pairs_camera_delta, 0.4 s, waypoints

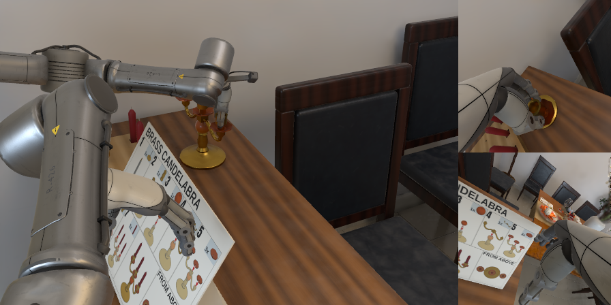R -128 133 757, -2 84 53, 97 -12 22, 104, tips 9 -10 133, 25 112 135, 7 113 135, -11 113 131. L -21 -88 1329, -2 85 53, 1 53 -84, 26, tips 15 -29 134, 26 -71 135, 7 -71 135, -11 -44 69. Base. Camera 806, 2 -85 -53

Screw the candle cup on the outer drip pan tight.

R: position x=-1 y=-1 z=+0 rotation rx=-0.1 ry=+0.0 rz=-0.1 | L: position x=-1 y=-1 z=+1 rotation rx=-1.4 ry=+39.3 rz=+24.6 grip=-16 thumb thumb_x=+1 thumb_y=-12 thumb_z=-3 index index_x=-1 index_y=+5 index_z=-1 middle middle_x=+0 middle_y=+3 middle_z=-1 ring ring_x=+0 ring_y=+0 ring_z=-5 | base forward=+0 left=+0 turn_left=+0.0
